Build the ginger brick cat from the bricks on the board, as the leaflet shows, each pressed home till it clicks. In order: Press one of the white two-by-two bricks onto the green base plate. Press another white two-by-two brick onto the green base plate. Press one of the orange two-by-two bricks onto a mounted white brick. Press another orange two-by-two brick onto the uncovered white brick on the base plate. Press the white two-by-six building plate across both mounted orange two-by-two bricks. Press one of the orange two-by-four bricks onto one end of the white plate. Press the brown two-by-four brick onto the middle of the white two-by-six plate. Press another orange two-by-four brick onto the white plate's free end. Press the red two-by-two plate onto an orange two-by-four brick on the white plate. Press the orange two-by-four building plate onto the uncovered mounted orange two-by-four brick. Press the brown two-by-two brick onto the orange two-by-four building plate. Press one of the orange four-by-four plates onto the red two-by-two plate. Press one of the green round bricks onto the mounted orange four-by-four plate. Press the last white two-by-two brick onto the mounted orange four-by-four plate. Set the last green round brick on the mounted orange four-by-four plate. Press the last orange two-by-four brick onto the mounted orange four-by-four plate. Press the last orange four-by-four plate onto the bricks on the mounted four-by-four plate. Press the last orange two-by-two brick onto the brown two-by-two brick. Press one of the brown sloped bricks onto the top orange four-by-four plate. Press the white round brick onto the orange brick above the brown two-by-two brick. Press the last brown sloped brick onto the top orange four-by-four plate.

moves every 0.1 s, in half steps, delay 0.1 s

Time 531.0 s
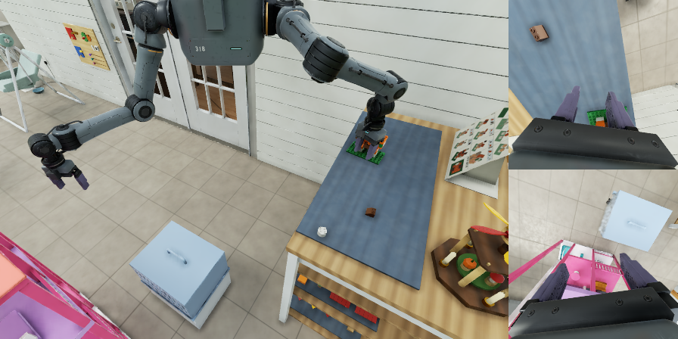C545 R311692421500600500600500494094e378638483 L605673440500600500451500587049e546568419

L441520415500522500500
L442522417500524500500
L442524417500524500500
L442524417500522500500
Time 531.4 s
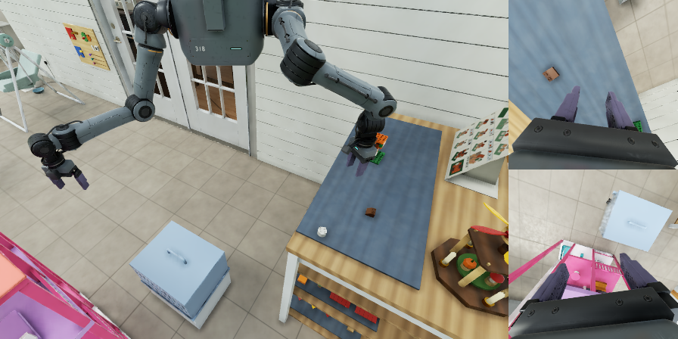C545 R311692421500600500600500494094e378638483 L590678419500600500469500595049e528570417

L442524417500522500500e460506502
L442528417500524500500e463506503
L444530418497524499500e471514502
L444532418498524501500e476520505
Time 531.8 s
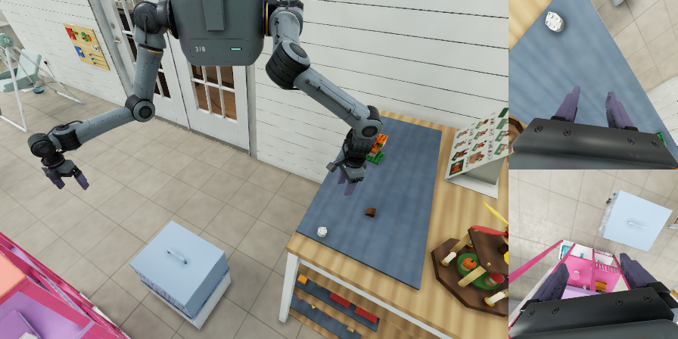C545 R312693421500600500600500494094e378639483 L579684403500600500484500599049e521571417

L442532419500524500500e485520506
L443536421500522500500
L446538424500522500500
L455538436500524500500
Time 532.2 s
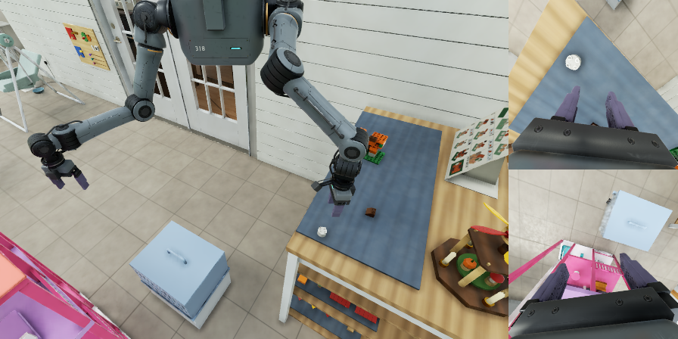C545 R311692421500600500600500494094e378638483 L565692383500600501504499600049e518578419

L464534447498522501500
L475528460498518501500
L484522474498512501500
L494512489500506500500
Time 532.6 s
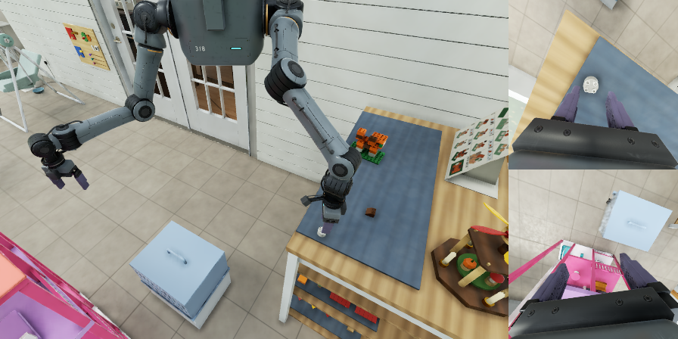C545 R311692421500600500600500494094e378638483 L559699374500600500518500598049e522584420

hold
L500500500
hold
L498502501
L496510501497498499500
L496522501499496498500
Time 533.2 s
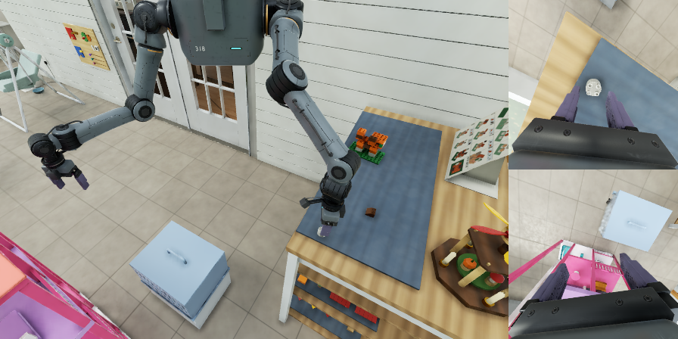C545 R312692421500600500600500494094e378638483 L558699374500600500519500598049e521585420

L498532501500496500500
L500534500
L500524500
L500514500
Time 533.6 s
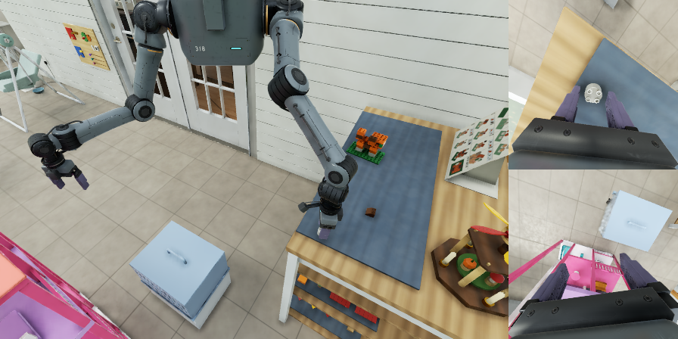C545 R312692421500600500600500494094e378638483 L558706374500600500517500599049e524589421

L500506500
hold
hold
L500500500500500500460
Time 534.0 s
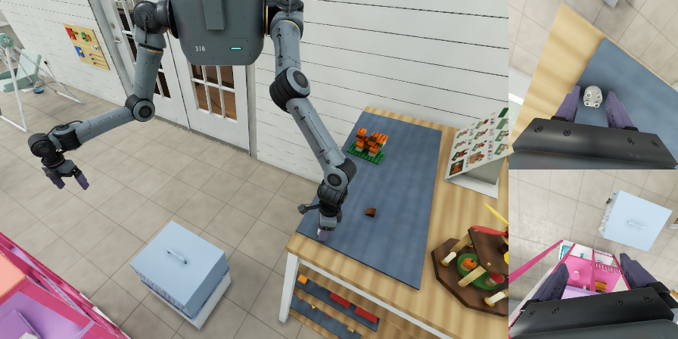C545 R311692421500600500600500494094e378638483 L558707374500600500516500599049e525590421

L500500500500500500460
L500500500500500500460
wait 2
L500500500500500500461
hold
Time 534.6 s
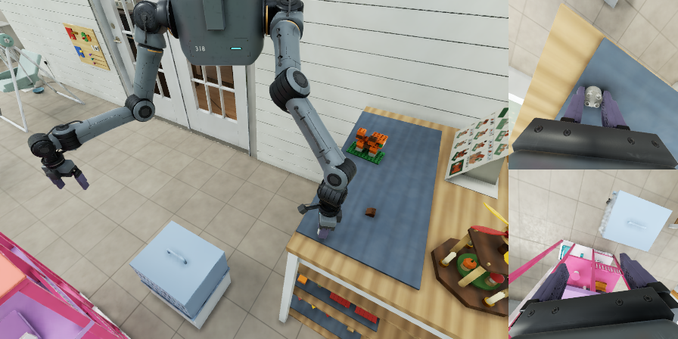C545 R311692421500600500600500494094e378638483 L558707374500600500516500599031e525590421

hold
L500498500
L504484505500494500500
L510470516500488500500
L522462537500484500500e476458487
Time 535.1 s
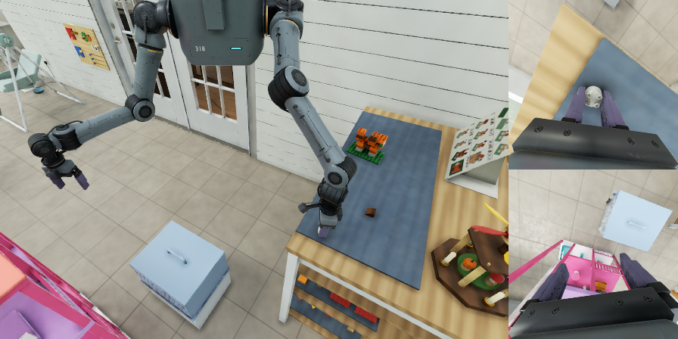C545 R311692421500600500600500494094e378638483 L559704376500600499512501599031e522587421

L532458558500480500500
L541460577502480499500
L546462585502480499500
L548466589503478501500
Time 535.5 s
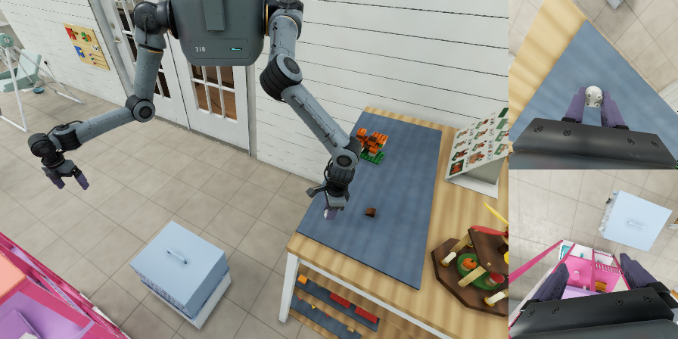C545 R311692421500600500600500494094e378639483 L567695391500600499497501600031e517579419

L548470589500478500500e509480495
L550474588500478500500e513480495
L550476590502480499500e524488495
L550476590502480499500
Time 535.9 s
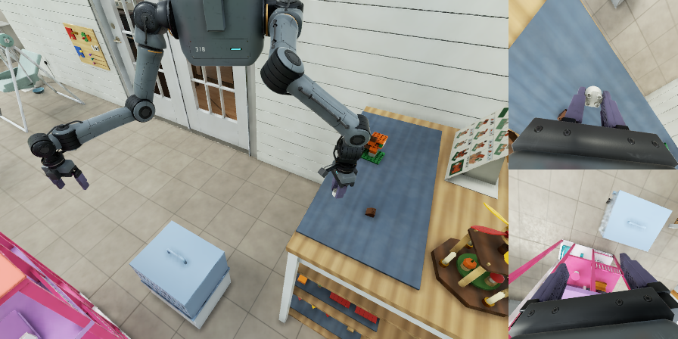C545 R311692421500600500600500494094e378639483 L578689411500600500481500598031e519575418

L550476590500478500500
L548480591501478502500
L548480591501480502500
L550480590500480500500e558500500
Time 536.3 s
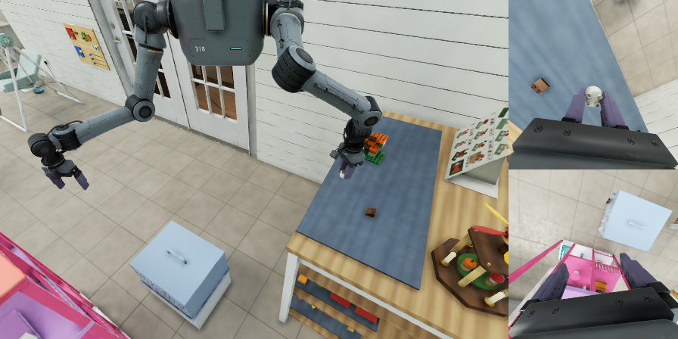C545 R312692421500600500600500494094e378638483 L589684431500600500465500594031e529574418

L551482592502478499500e567498503
L551482592500478500500
L551484592500480500500
L551484592500480500500
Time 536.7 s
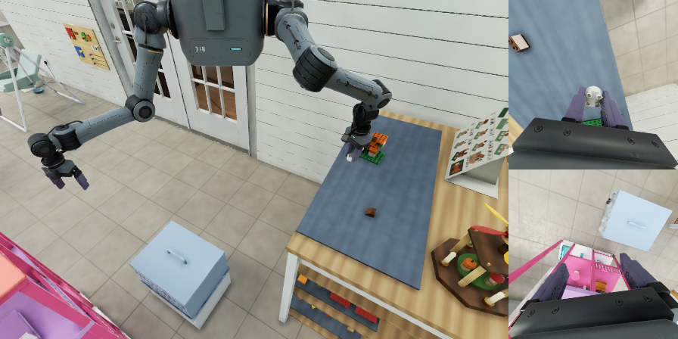C545 R312692421500600500600500494094e378639483 L600680451500600500450500587031e544575419

L550484590500478500500
L550486590502478499500
L549486593502480499500
L549486593500480500500e599488544
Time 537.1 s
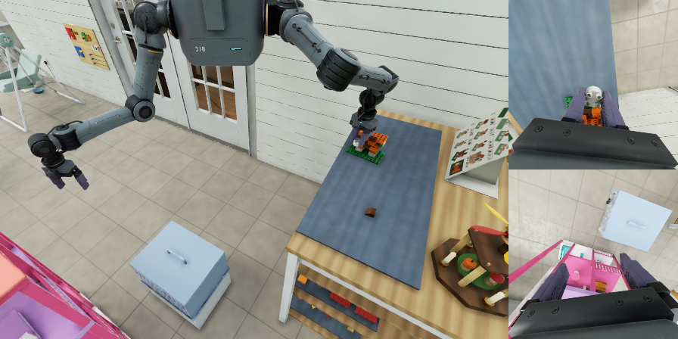C545 R311692421500600500600500494094e378639483 L611677471500600500437500578031e562578425

L550488590500478500500e605472553
L544492580500478500500
L535496566500480500500
L524500549500484500500
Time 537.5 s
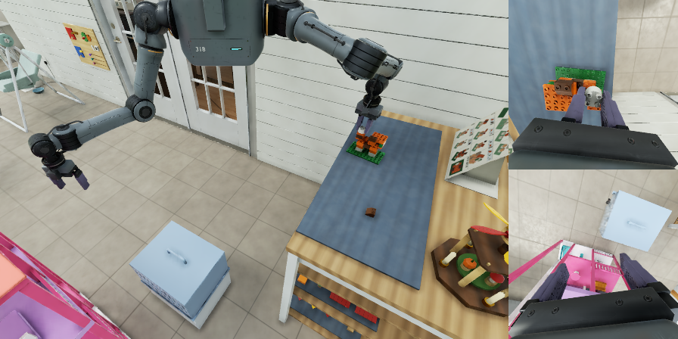C545 R312692421500600500600500494094e378639483 L621675489500600500425500566031e581575436

L518500532500490500500
L509502514500494500500
hold
L500500500
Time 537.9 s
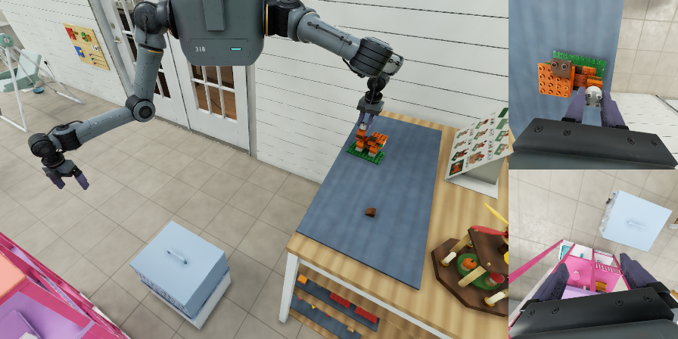C545 R311692421500600500600500494094e378639483 L623675493500600500422500562031e585575439

hold
hold
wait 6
L500508500
L500516500
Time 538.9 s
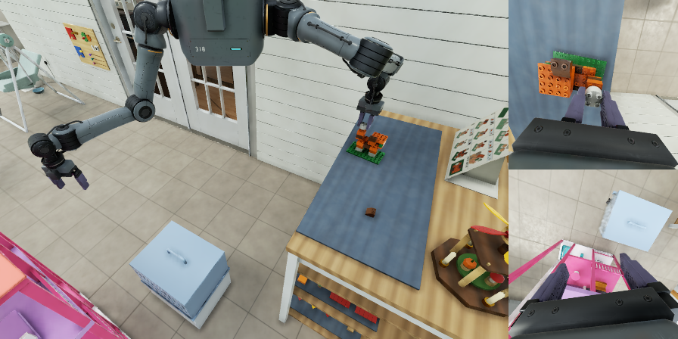C545 R311692421500600500600500494094e378639483 L623675493500600500422500562031e585576439

L501514502
L500508500
hold
L501502497
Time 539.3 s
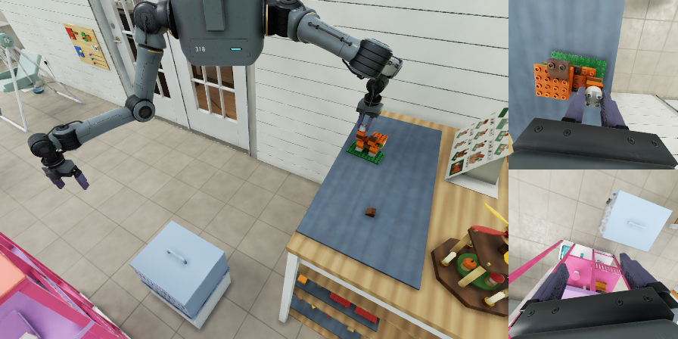C545 R311692421500600500600500494094e378639483 L623678493500600500422500562031e585577440

L502502499
hold
L501502502
L499502503
L498502501
L497502499
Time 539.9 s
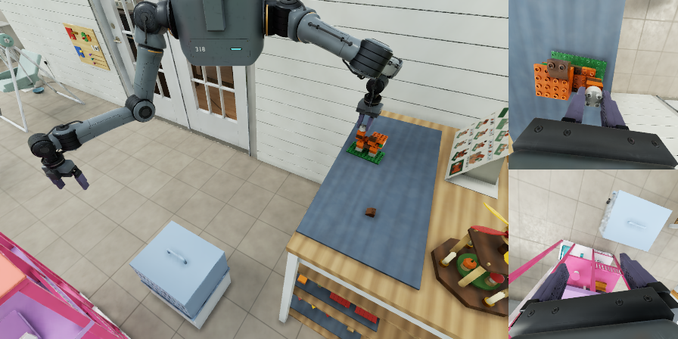C545 R312693421500600500600500494094e378639483 L623678493500600500422500562031e585577440

L497502497
L499502496
L499502498
L500502500
L500504500
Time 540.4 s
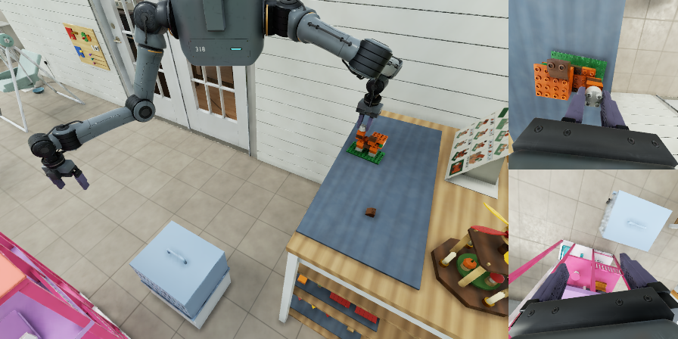C545 R312692421500600500600500494094e378639483 L623678493500600500422500562031e585577440

L498506501
L497512499
L496518500
L496520500
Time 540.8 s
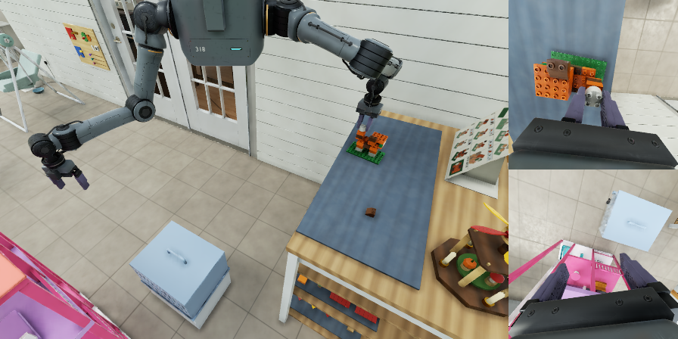C545 R312693421500600500600500494094e378639483 L623678493500600500422500562031e585577440

L494520500
L494522500
hold
hold
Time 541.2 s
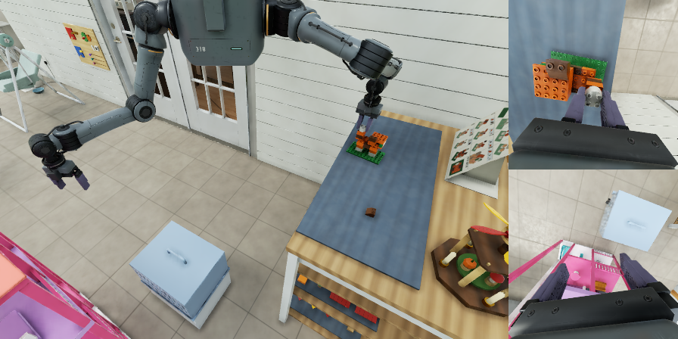C545 R312693421500600500600500494094e378639483 L623678493500600500422500562031e585577440

L496512500
L500502500501500502513
L500500500
L500500500500500500500
hold
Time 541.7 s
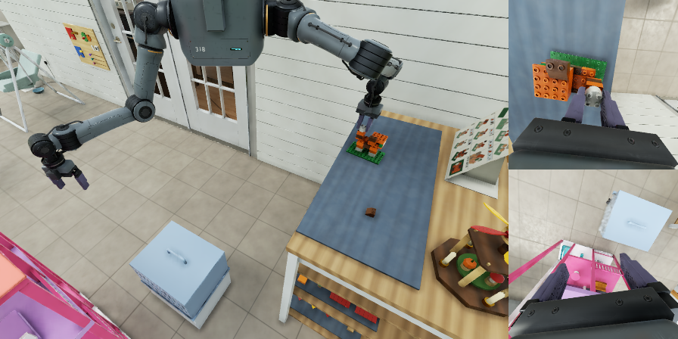C545 R311692421500600500600500494094e378639483 L623678493500600500422500562031e585577440

hold
hold
L500496500
L500480500
